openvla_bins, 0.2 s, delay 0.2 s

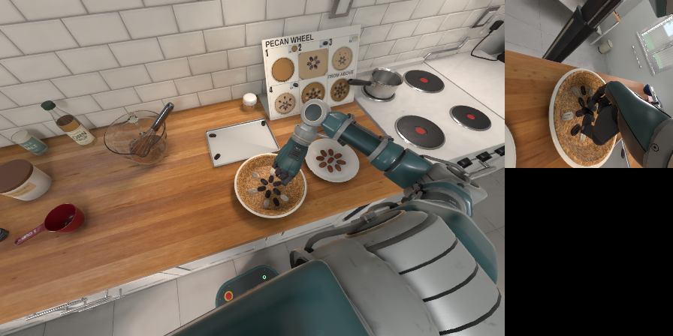R 106 26 637, -19 44 88, -40 78 -48, 4, tips 18 33 107, 18 59 108, 7 45 64, -10 41 57, -21 42 52. Base. Head -24 58. Camera 617, 0 -52 -85

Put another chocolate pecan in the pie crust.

129 137 139 128 124 125 0 128 128 128 128 128 128 128 128 128 128 128 128 128 128 128 128 128 128 128 128
